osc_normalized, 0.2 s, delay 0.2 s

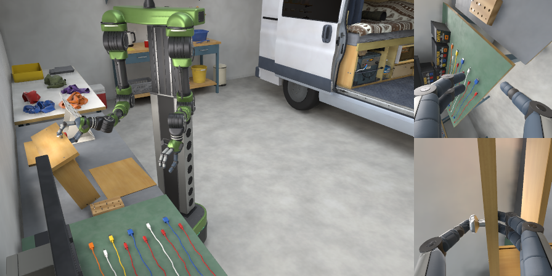R 563 -203 328, 84 -43 -34, -31 15 -94, 37, tips 0 -27 144, 12 27 146, -12 27 146. L 409 326 212, 70 0 -71, -71 6 -70, 61, tips 0 39 145, 12 -39 146, -12 -39 147. Base. Camera 1551 1183 1045, -79 -44 -43, -48 88 -1

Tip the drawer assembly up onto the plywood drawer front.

[0.155, -0.077, 0.009, 0.064, 0.122, -0.001, 0.66, 0.000, 0.000, 0.000, 0.000, 0.000, 0.000, 0.000, 0.000, 0.000, 0.002, -0.001, -0.001, 0.000, 0.000, 0.000, 0.02, 0.000, 0.000, 0.000, 0.000, 0.000, 0.000, 0.000, 0.000, 0.000, 0.000, 0.000, 0.000]
